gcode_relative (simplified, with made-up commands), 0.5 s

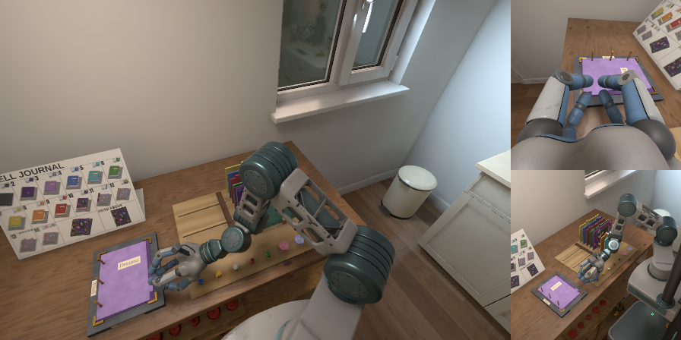R 378 310 107, 10 91 -39, 74 -33 -58, 21, tips 0 -19 157, 18 0 157, 0 20 157, -27 0 157. Base. Camera 18 136 795, 69 -24 -69, -33 -94 0

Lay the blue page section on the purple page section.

G91 G1 X41.8 Y-57.0 Z43.6 A-14.4 B-7.8 C15.2 S18.1
M100 (thumb) 0.0 -2.8 1.6
M100 (index) 6.9 0.0 4.3
M100 (middle) 0.0 7.4 4.1
M100 (ring) -1.9 0.0 3.7
